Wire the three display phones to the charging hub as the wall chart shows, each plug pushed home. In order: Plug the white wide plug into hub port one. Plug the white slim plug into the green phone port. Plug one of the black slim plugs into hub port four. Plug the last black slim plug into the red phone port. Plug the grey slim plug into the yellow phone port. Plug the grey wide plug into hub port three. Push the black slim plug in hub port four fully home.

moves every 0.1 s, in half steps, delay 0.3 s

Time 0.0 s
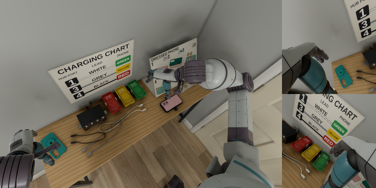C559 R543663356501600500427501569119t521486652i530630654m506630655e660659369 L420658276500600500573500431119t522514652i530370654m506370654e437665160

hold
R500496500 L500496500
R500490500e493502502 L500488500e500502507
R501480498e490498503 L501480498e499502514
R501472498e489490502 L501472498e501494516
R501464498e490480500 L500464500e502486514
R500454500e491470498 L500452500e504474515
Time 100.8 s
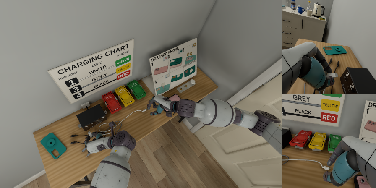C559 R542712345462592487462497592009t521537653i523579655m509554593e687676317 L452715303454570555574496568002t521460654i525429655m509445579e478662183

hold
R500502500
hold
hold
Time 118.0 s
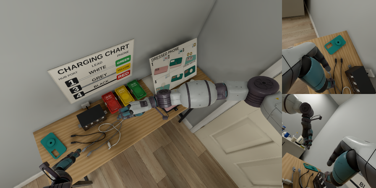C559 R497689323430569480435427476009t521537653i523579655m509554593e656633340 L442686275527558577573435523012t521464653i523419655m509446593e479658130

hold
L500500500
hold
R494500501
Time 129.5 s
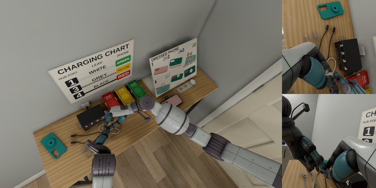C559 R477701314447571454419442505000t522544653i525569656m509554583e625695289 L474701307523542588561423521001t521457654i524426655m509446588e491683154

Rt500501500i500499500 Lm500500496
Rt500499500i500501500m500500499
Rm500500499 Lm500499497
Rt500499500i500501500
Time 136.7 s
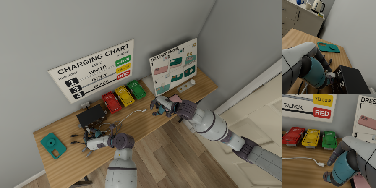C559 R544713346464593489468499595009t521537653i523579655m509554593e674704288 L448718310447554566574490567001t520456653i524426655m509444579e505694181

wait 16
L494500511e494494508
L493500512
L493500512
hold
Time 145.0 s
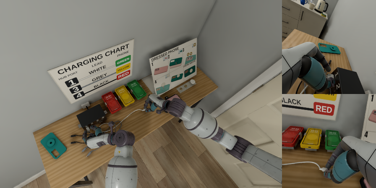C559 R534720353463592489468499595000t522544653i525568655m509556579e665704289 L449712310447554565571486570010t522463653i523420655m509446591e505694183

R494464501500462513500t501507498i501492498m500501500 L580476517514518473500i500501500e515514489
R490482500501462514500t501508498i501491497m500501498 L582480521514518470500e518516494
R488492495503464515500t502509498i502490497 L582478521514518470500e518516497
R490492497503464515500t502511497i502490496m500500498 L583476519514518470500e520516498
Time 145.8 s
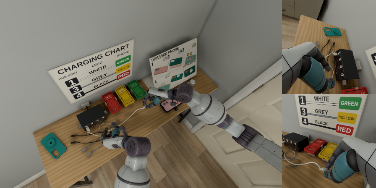C559 R532704351459587472427487567000t522544653i525568655m509556579e672693302 L481699312480554582573452550012t522465653i523419655m509446593e509698176

R489496494506466521500 L582480521513518469500e526518509
R488492495508468522500 L580480519513518469500e528516510
R490494497506470524500 L576486521510518472500e528514510
R489496494507470524500 L566496521510516475500e528516510
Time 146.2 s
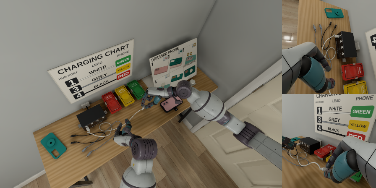C559 R529703350456583465415475546000t522544653i525568655m509556579e673691305 L500694316501547588566433535012t522465653i523419655m509446593e514701177

R489496494506470524500 L553504521509512479500e525514508
R489496494507470524500 L540516520506508484500
R489492494508472525500 L525526523503506490500
R491496495508476522500 L512536520502504494500
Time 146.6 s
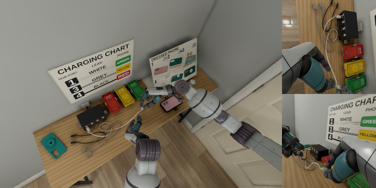C559 R527701349452578460413460527000t522544653i525568655m509556579e669691305 L514691320518539590556420524012t522465653i523419655m509446593e520705180

R494500498504486514500 L504528511
R497498500501494506500
Rt502509498i501491498
Rt502506498i501494498
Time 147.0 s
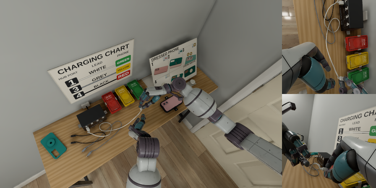C559 R525700347447571455418443506000t522544653i525568655m509556579e660692304 L521697325526535590549415519012t522465653i523419655m509446593e525707181

Rt502504499i501495499m500500502
Rm500499503
Rt501505499m500499503
Ri500494498m500500502
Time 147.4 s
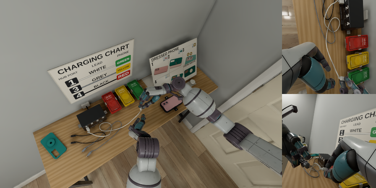C559 R525700347446571454419442505000t522544653i525569655m509556579e659692304 L521698325526535590550415518012t522465653i523419655m509446593e525708180

L492494509497504500500
L476484526493508505500
L468482541494508508500e466470547
L478492549495506506500e478474549
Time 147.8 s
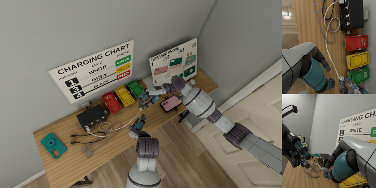C559 R525700347447571454419442505000t523543654i525568656m509555582e659692304 L521698325526535590550415519012t522465653i523419655m509446593e525708181

L496506546e494486542
L511512537
R501498498 L520516527
L523516519
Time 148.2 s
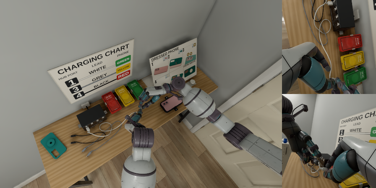C559 R525700347447571454419442505000t523543654i524568655m509555583e659692304 L516695334529539587554418519012t522465653i523419655m509446593e520703189

L520514511
hold
L502502501
hold
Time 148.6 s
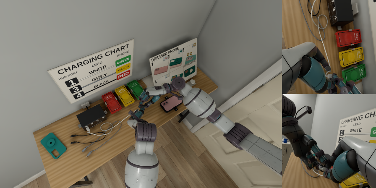C559 R525700347447571454419442505000t523543654i524568655m509555583e659692304 L520699339529539587554418519012t522465653i523419655m509446593e522703194

hold
L503506503
L507512504501502498500t500499500i500501500
Lt500496500i501504500
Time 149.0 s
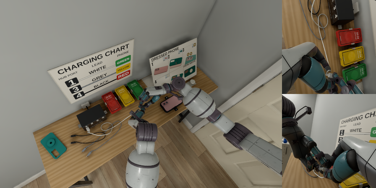C559 R525700347447571454419442505000t523543654i524568655m509555583e659692304 L521699340529539587554418519012t522465653i523419655m509446593e523703194

hold
Lt499496500i500504500
Lt500496500i500504500
Li500504500
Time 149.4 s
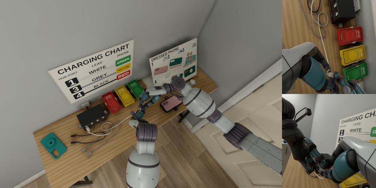C559 R525700347447571454419442505000t522543654i524568655m509555583e659692304 L522701340530539587554418518009t522463653i524421655m509446593e524704194

Lt500496500i500504500
Lt500496500i501505500
Lt500501500i501505500
Li501506500
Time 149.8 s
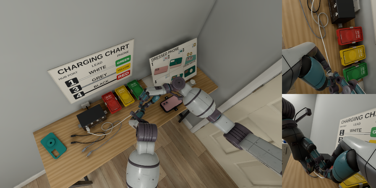C559 R525700347447571454419442505000t522543654i524568655m509555583e659692304 L521701340530539587554418518003t522459653i524425655m509446593e524704194

Lt500498500i500503499
Lt501492498i501507497m500500499
Lt501487497i502511496m500501496
Lt501486496i502514496
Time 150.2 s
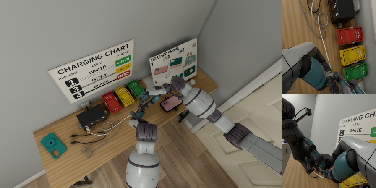C559 R525700347447571454419442505000t522543654i524568655m509555583e659692304 L521701340530539587554418518003t521460653i524428656m509446593e524704194

Lm500500496
Lm500500496
Lm500500496
Lm500500496
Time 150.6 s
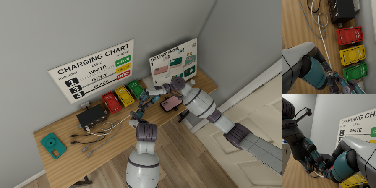C559 R525700347447571454419442505000t522543654i524568655m509555583e659692304 L521701340530539587554418518000t521457653i524428655m509446589e524704194

Lm500500496
Rt501505499i501497499m500500501
Rt500502500i500499500 Lm500500496
Rt500499500i500501500m500500499
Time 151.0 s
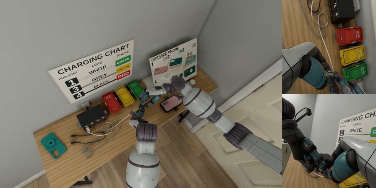C559 R525700347447571454419442505000t522543654i524568655m509555583e659692304 L521701340530539587554418518000t521457653i524429655m509446584e524704194

Rm500500499
Rt500499500i500501500 Lm500498499
Rt500499500i500501500
Rt500497500i499503500
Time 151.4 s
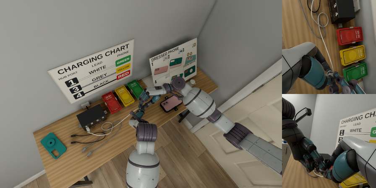C559 R525700347447571454419442505000t522542654i524569656m509555583e659692304 L521701340530539587554418518000t521457653i524429655m509446580e524704194

Rt500493499i499508499m500499503
Ri499508499m500499506
Rt499497500m500500503
Rt500501500m500500503
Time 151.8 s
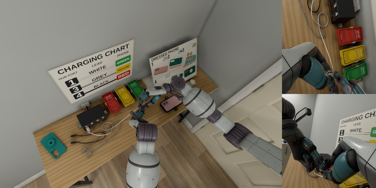C559 R525700347447571454419442505002t522540654i524570655m509555582e659692304 L522701340530539587554418518000t521457653i524429655m509444579e524704194

Rt500503500m500500503
R503498503t500502500
R515482513m499500503
R532466524m499500503
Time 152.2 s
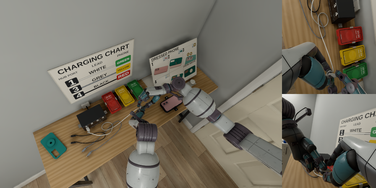C559 R525700347447571454419442505010t522536653i523578654m509554588e659692304 L522701340530539587554418518000t521457653i524429655m509444579e524704194

R551462529500504500500
R565470528498508499500 L502502501
R583480525498512499500 L506504505498496506500
R596486522500514500500 L512502510496492515500
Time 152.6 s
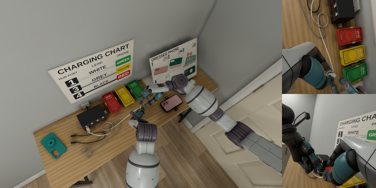C559 R529695350446571454419442505009t522537653i523579655m508554592e661691305 L521701340530539587554418518000t521457653i524429655m509444579e524704194

R606492523500516500500 L523504516494488523500
R611494522500518500500 L529508521491484529500e517494540
R611494522500518500500 L531510525490484534500
R610496521500518500500 L531508525489482535500
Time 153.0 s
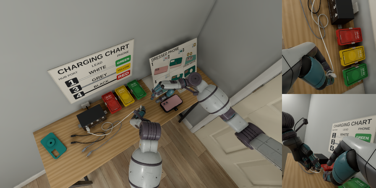C559 R547691356443571459419443513009t522537654i523579655m508554592e676691304 L523701342524542587558422522000t521457653i524429655m509444579e525704196

R609496522499518502500 L529512524488480534500
R610496521499518502500e595488464 L531510525489480532500
R611494522500518500500e593484463 L532510527489482532500
R611496522500518500500e586486459 L532510527488482534500
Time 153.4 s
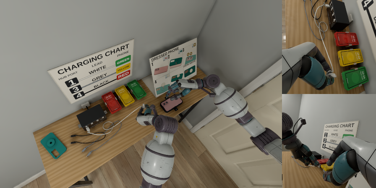C559 R570690360438572468422443524009t522537654i523579655m508554592e698692298 L528704346503552586571439534000t521457653i524429655m509444579e529702205

R608498520499518502500 L530514527488480534500
R598496519499516502500 L527516527489480532500e537476565
R562496513500510500500 L523520529487480531500e535470565
R522500505 L514526530487482531500e529462568
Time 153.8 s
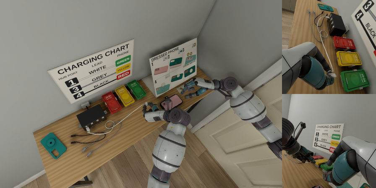C559 R594689365434571477426442534009t522537654i523579655m508554592e717689289 L533706351479556580578460548000t521457653i524429655m509444579e536700217

L504542532486482530500e524456569
L495542532488482527500e521454566
L495528519493488518500e514470543
Le504488514
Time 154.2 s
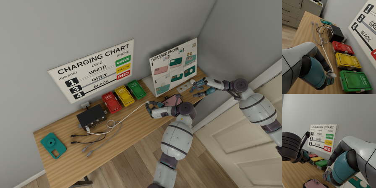C559 R605688367432571481429442539009t522537654i523579655m508554592e726688282 L536711357456555571577483562000t521457653i524429655m509444579e544694230

hold
L500498497
hold
hold
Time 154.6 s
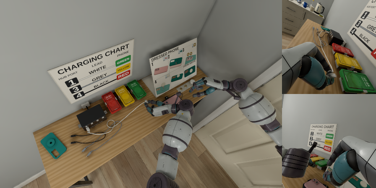C559 R604688368432571481428442539009t522537654i523579655m508554592e726688283 L535716360445552565574494567000t521457653i524429655m509444579e547687240

L500500503
R502502501
L500500500
R500500500
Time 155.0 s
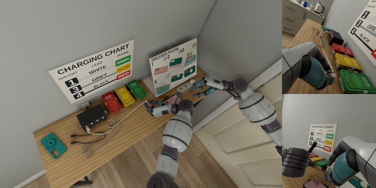C559 R604688367432571481428442539009t522537654i523579655m508554592e726688283 L535716360445553565574494567000t521457653i524429655m509444579e547687239

hold
hold
L494506513501492498500t502484495i503516494e509484520
L487510525503484497500
L485510534501480496500e558476543
